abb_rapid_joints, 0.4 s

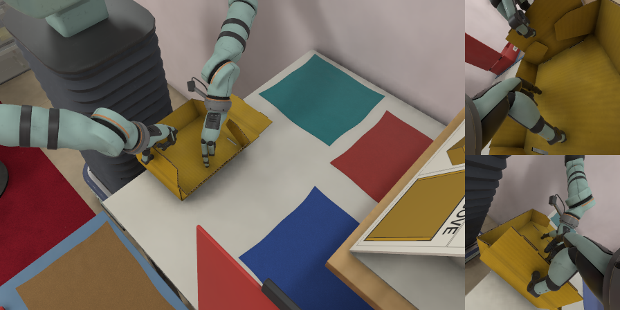R joints 70 52 -87 94 -79 43 115, 437 -98 89, -1 2 -100, -2 100 2, 27, tips 13 12 90, 13 67 91, 5 37 63. L joints 51 33 -70 85 63 -46 22, 470 23 12, 0 -1 -100, -57 82 -1, 57, tips 14 9 102, 13 -85 105, 5 -37 63. Torso joints 313. Base. Camera 915 -334 780, -42 41 -81, 71 71 -1
T_ROB_R: MoveAbsJ [69.7,51.8,-87.2,93.8,-78.9,43.2,114.9], vmax, fine, tool0;
T_ROB_R: g_MoveTo 27.1;
T_ROB_R: Set_thumb [12.8,12.0,90.4];
T_ROB_R: Set_index [13.2,66.8,91.4];
T_ROB_R: Set_middle [5.1,36.7,62.8];
T_ROB_L: MoveAbsJ [51.1,32.5,-69.8,85.1,63.0,-46.0,22.1], vmax, fine, tool0;
T_ROB_L: g_MoveTo 57.1;
T_ROB_L: Set_thumb [14.1,8.8,102.3];
T_ROB_L: Set_index [13.0,-85.1,104.6];
T_ROB_L: Set_middle [5.2,-36.6,62.8];
Set_torso [313.0];
Set_base [0.0,0.0,0.0];

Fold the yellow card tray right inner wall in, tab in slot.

T_ROB_R: MoveAbsJ [64.3,55.9,-82.3,92.9,-72.4,45.4,103.2], vmax, fine, tool0;
T_ROB_R: g_MoveTo 26.6;
T_ROB_R: Set_thumb [12.7,12.8,90.4];
T_ROB_R: Set_index [13.0,65.9,91.6];
T_ROB_R: Set_middle [5.1,36.7,62.9];
T_ROB_L: MoveAbsJ [50.7,32.1,-70.1,84.2,62.8,-45.8,21.9], vmax, fine, tool0;
T_ROB_L: g_MoveTo 42.4;
T_ROB_L: Set_thumb [16.3,6.4,102.5];
T_ROB_L: Set_index [13.6,-74.2,106.6];
T_ROB_L: Set_middle [5.0,-36.6,63.2];
